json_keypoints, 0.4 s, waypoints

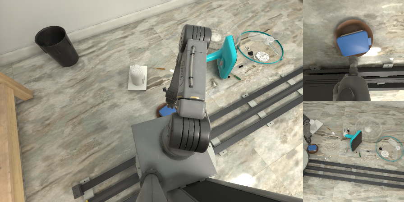R 328 -87 141, 0 0 -100, 38 -93 0, 40. Base. Camera -2 136 1056, 40 -11 -91, -27 -96 0
{"arm": {"points": [328.0, -87.0, 260.9, 316.5, -59.3, 140.9, 339.2, -114.8, 140.9]}, "base": [0.0, 0.0, 0.000]}

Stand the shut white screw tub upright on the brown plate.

{"done": true}
